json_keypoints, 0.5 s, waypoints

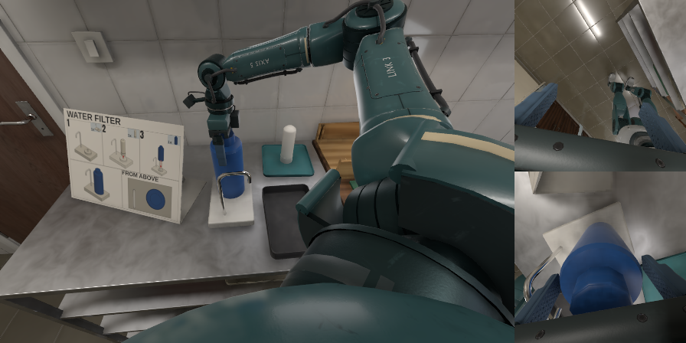R 473 -358 202, -1 0 -100, 62 -78 0, 107. L 402 377 521, 0 0 -100, 0 -100 0, 110. Base. Head -48 43. Camera 85 -62 559, 49 -54 -68, -74 -67 0
{"right": {"points": [473.7, -357.1, 322.3, 433.2, -308.0, 202.4, 512.5, -407.3, 202.3]}, "left": {"points": [402.4, 376.5, 640.9, 402.5, 311.5, 520.8, 402.4, 441.5, 520.9]}, "base": [0.0, 0.0, 0.000], "head": [-0.837, 0.751]}

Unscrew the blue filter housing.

{"right": {"points": [472.4, -357.4, 308.0, 444.5, -323.9, 188.0, 500.3, -390.6, 187.9]}, "left": {"points": [402.3, 377.0, 640.8, 402.5, 312.0, 520.8, 402.3, 442.0, 520.8]}, "base": [-0.1, 0.0, 0.000], "head": [-0.835, 0.750]}
